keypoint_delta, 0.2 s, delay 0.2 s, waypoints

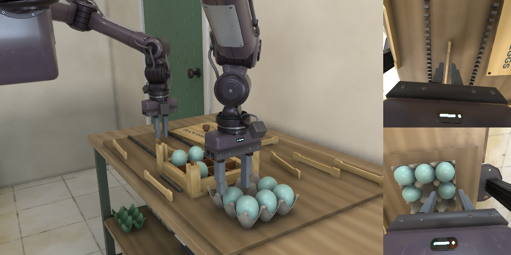R 77 327 688, 0 100 0, -87 0 -49, 52. L -114 350 1148, 0 100 0, 88 0 48, 16. Base. Camera 416, -1 28 96, 100 3 0

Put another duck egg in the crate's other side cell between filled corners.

R500522501501500500501501499 L501500500499501500499501501 B500500500
